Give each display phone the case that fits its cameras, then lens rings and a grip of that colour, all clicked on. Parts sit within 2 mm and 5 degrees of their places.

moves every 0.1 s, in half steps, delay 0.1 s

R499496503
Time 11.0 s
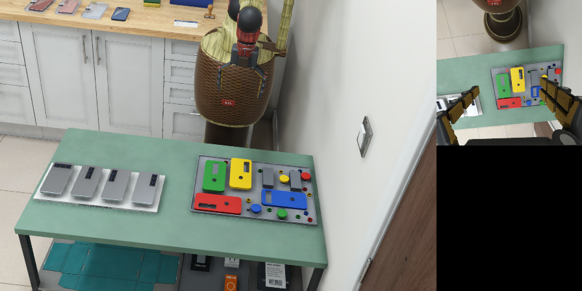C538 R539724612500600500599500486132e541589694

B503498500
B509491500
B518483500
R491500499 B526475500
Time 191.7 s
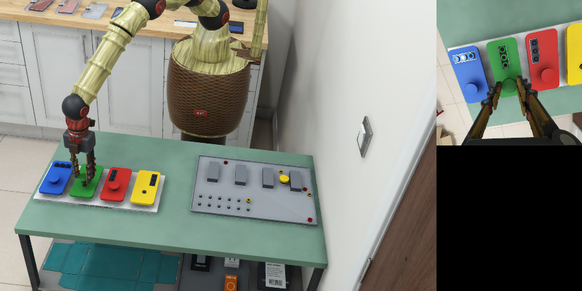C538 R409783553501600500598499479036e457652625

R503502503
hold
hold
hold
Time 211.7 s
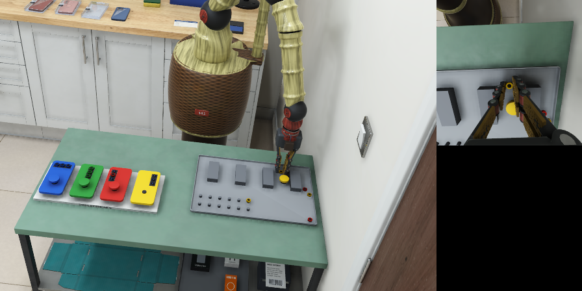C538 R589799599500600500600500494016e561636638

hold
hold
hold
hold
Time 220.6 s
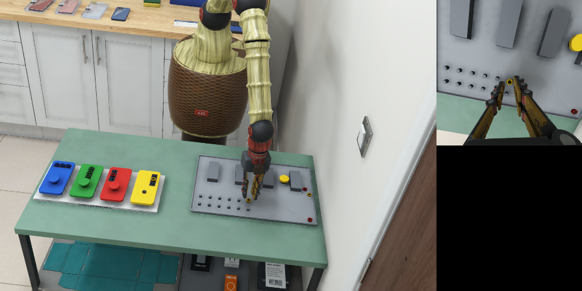C538 R555792554500600500598500520022e537641619

R501518502
R499508503
hold
hold
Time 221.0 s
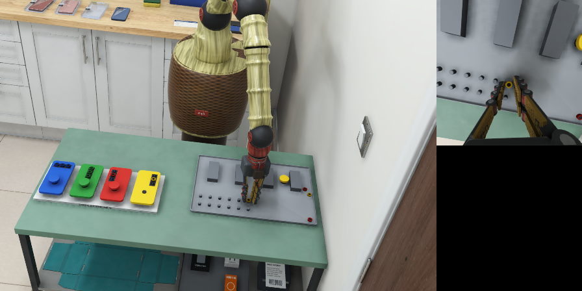C538 R555797554500600500598500520022e537645618

R499496503500500500478
hold
hold
hold
hold
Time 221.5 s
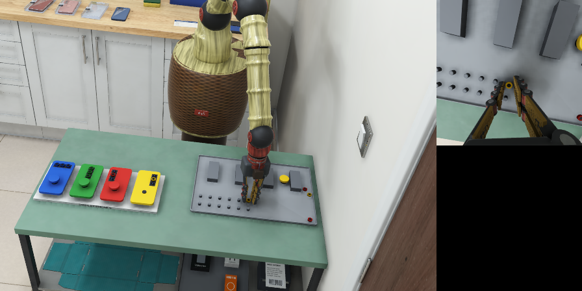C538 R555797554500600500598500520018e537645618

hold
hold
hold
hold
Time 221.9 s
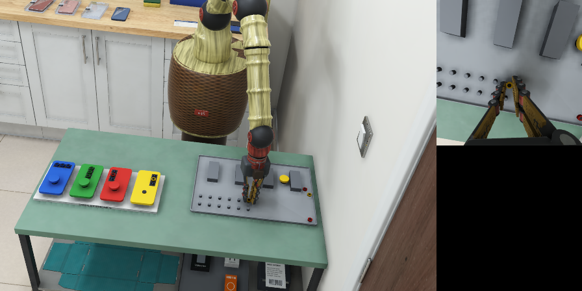C538 R555797554500600500598500520015e537645618

hold
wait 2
R497482503
R492462502
R475438506
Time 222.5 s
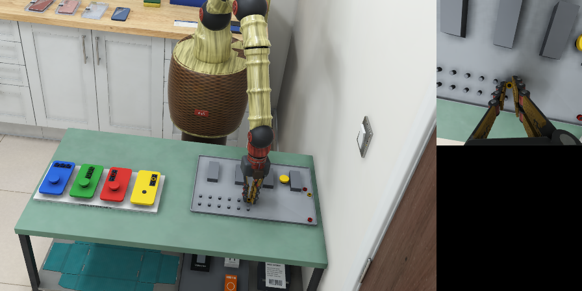C538 R555796555500600500598500520015e537644618

R451426512
R421440517
R399464520
R388488524
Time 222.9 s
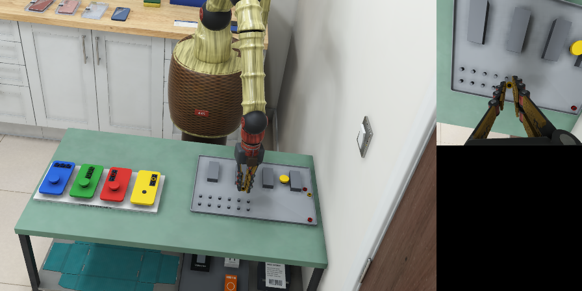C538 R543783557500600500598500520015e528632624

R387494522
R390498523
R390496523
R388496524
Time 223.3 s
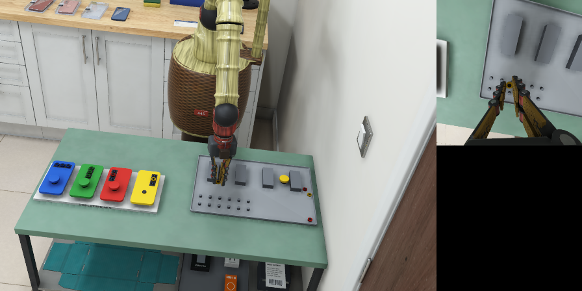C538 R523783561501600500598499520015e518630625

R387496522
R388498524
R388498524
R390498523
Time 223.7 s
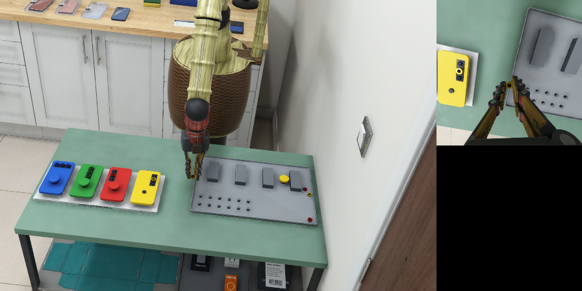C538 R500783565501600500598499520015e505628627

R390502523
R396506523
R407510519
R435514515
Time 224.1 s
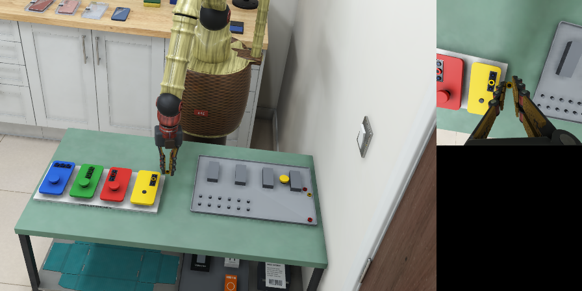C538 R475784570501600500598499520015e489629629

R465516507
R489510504
hold
hold
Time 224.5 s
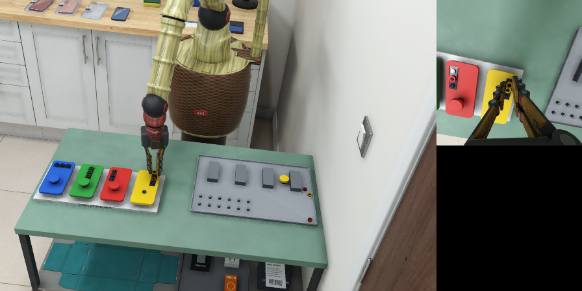C538 R468787571500600500598500520015e487631629

hold
hold
hold
hold
hold
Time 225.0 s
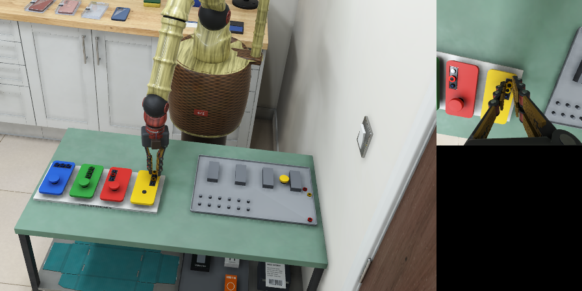C538 R468787571500600500598500520015e487631629

R501506502
R501514502
R501516502
R501514502
R501514504
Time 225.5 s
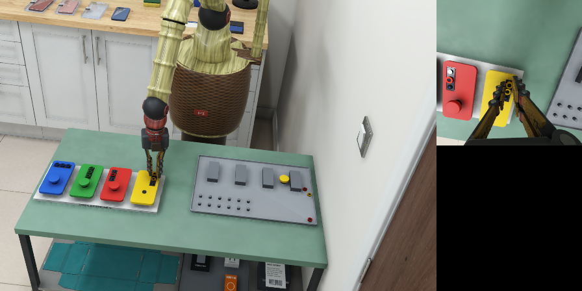C538 R468789571500600501598500520015e486633628

R502514506
R502514506
hold
hold
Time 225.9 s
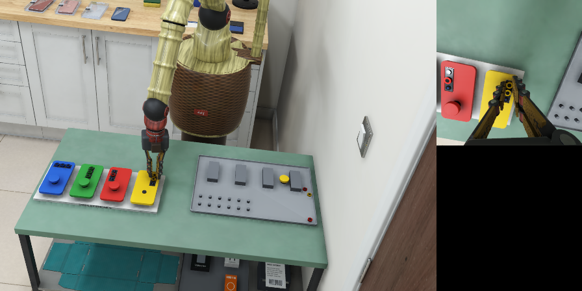C538 R468791571500600499598501520015e486634627

R502508506
R501502504500500500510
R501502504500500500507
hold
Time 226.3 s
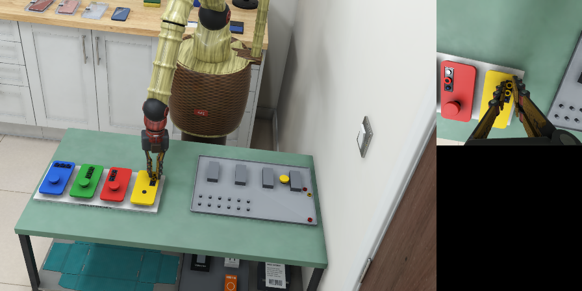C538 R468791571500600500598500520015e486634627

hold
hold
hold
R501498504
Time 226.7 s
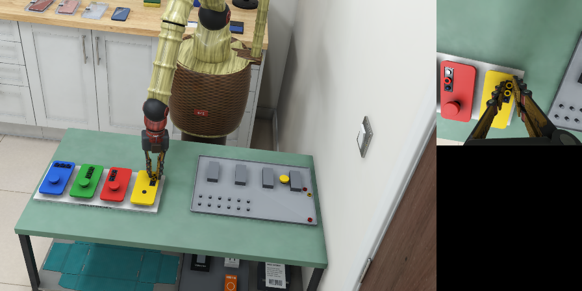C538 R468791571500600500598500520021e486634627

R501486504
R508470504500498500529
R535456505500486500500
R569456511500476500500
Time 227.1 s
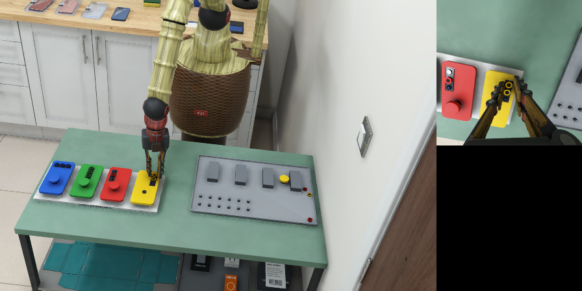C538 R469789571500600500598500520022e487632628

R597470513500468500500
R607484514500464500500
R612494514502462499500
R609498513501460497500
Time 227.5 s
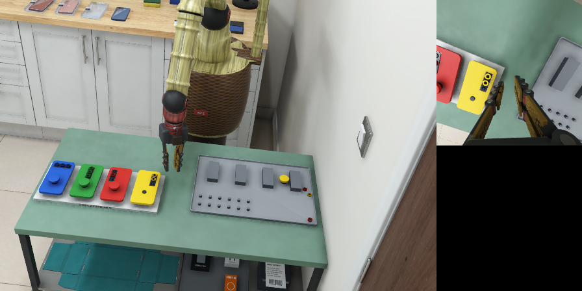C538 R486782574499600500591501540029e498625631

R610498515499460498500
R608498516499462498500
R608496516499462498500
R607498514501462497500
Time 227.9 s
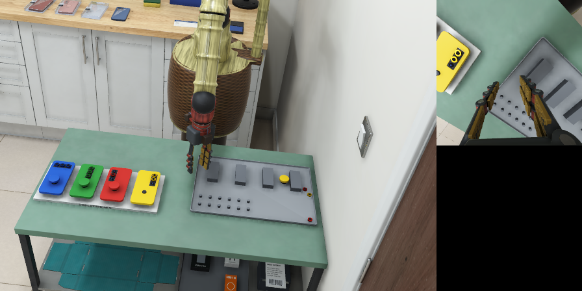C538 R509782576499600500577501564051e511624632

R609496513501462497500
R610498515499462498500
R609496513499462498500
R608496516499462498500
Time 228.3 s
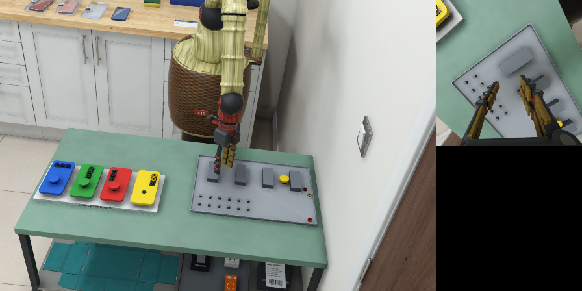C538 R535783579499600500553501585051e528623634

R607496514501462497500
R607496514501462497500
R609496513499462498500
R608498516499462498500
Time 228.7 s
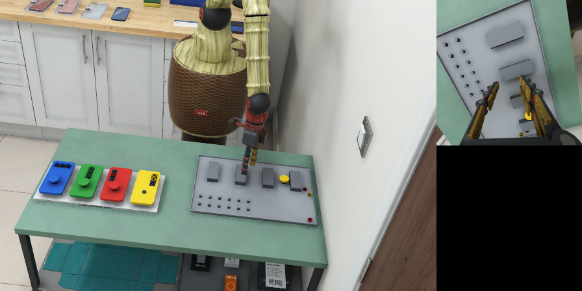C538 R555782581499600500531500595051e537624635

R609502513499462498500
R605506514501462497500
R597514513501466497500
R583520511499470498500
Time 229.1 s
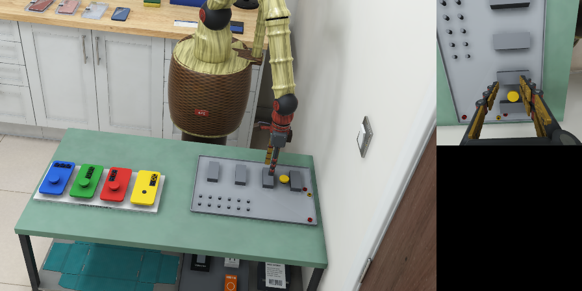C538 R578784584499600500504500600051e550627637

R555524507499480498500
R527522504499490498500
R505512503
hold
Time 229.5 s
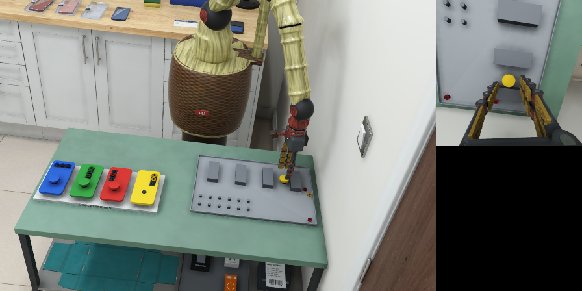C538 R591789585499600500489500599051e558633636

hold
hold
R498498501
hold
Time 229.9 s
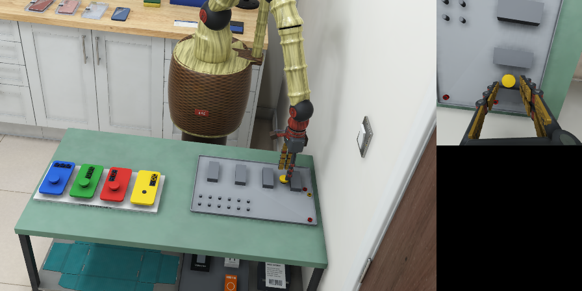C538 R591789586500600500488500599051e558633636

hold
R496498501
hold
hold
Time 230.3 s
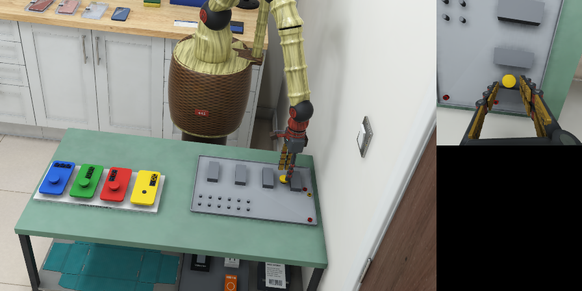C538 R591790585500600500489500599051e558634636

hold
R496510501
R496524501
R497528503
R499518503500500500476
